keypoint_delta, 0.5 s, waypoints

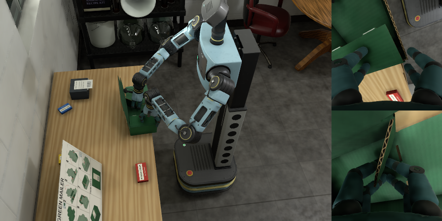R -171 1596 1344, -13 99 -10, 16 12 98, 0, tips 19 -9 129, 19 3 127, -19 4 129, -19 -5 130. L -78 1524 1183, -7 100 1, 96 7 -28, 72, tips 18 45 131, 19 -43 131, -19 -43 131, -19 45 131. Base. Camera 2395, 0 77 64, 100 -1 0

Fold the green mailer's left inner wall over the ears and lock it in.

R498501500501501499501501499t499523486i500469477m500465473r500536471 L495500496506499492502501509t500501500i500497500m500494500r500501500 B500500500
